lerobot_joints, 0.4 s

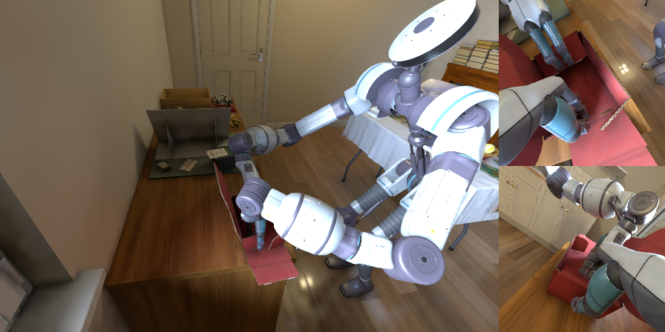R joints 74 25 -42 91 83 -75 -47, 720 30 51, -1 21 -98, 0 98 21, 58, tips 22 26 153, 30 103 154, 6 105 154. L joints 81 35 -46 87 70 -97 -48, 746 218 24, -8 39 -92, -5 92 39, 0, tips 25 -46 152, 32 -65 154, 6 -65 151. Torso joints 400. Base. Camera 926 737 726, -21 -80 -56, -97 23 4
{"right_j1.pos": 73.9, "right_j2.pos": 24.7, "right_j3.pos": -42.1, "right_j4.pos": 91.5, "right_j5.pos": 83.2, "right_j6.pos": -75.4, "right_j7.pos": -47.0, "right_grip.pos": 49, "right_thumb_x.pos": 21.5, "right_thumb_y.pos": 25.5, "right_thumb_z.pos": 153.1, "right_index_x.pos": 30.0, "right_index_y.pos": 103.3, "right_index_z.pos": 154.5, "right_middle_x.pos": 5.6, "right_middle_y.pos": 105.2, "right_middle_z.pos": 154.4, "left_j1.pos": 80.7, "left_j2.pos": 35.1, "left_j3.pos": -46.3, "left_j4.pos": 86.7, "left_j5.pos": 69.6, "left_j6.pos": -97.1, "left_j7.pos": -47.5, "left_grip.pos": 0, "left_thumb_x.pos": 25.3, "left_thumb_y.pos": -45.7, "left_thumb_z.pos": 152.3, "left_index_x.pos": 32.4, "left_index_y.pos": -65.2, "left_index_z.pos": 154.1, "left_middle_x.pos": 6.2, "left_middle_y.pos": -65.3, "left_middle_z.pos": 150.6, "t1.pos": 400.4, "forward.pos": 0.0, "left.pos": 0.0, "turn_left.pos": 0.0}

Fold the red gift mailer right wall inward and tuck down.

{"right_j1.pos": 74.1, "right_j2.pos": 24.5, "right_j3.pos": -42.2, "right_j4.pos": 91.1, "right_j5.pos": 83.2, "right_j6.pos": -75.5, "right_j7.pos": -47.2, "right_grip.pos": 34, "right_thumb_x.pos": 21.5, "right_thumb_y.pos": 29.5, "right_thumb_z.pos": 152.1, "right_index_x.pos": 30.0, "right_index_y.pos": 99.7, "right_index_z.pos": 154.3, "right_middle_x.pos": 5.7, "right_middle_y.pos": 102.2, "right_middle_z.pos": 154.4, "left_j1.pos": 81.3, "left_j2.pos": 34.4, "left_j3.pos": -48.1, "left_j4.pos": 85.1, "left_j5.pos": 68.2, "left_j6.pos": -98.5, "left_j7.pos": -47.8, "left_grip.pos": 0, "left_thumb_x.pos": 24.7, "left_thumb_y.pos": -74.5, "left_thumb_z.pos": 140.8, "left_index_x.pos": 28.4, "left_index_y.pos": -46.9, "left_index_z.pos": 145.8, "left_middle_x.pos": 6.5, "left_middle_y.pos": -63.0, "left_middle_z.pos": 150.3, "t1.pos": 399.8, "forward.pos": 0.0, "left.pos": 0.0, "turn_left.pos": 0.0}
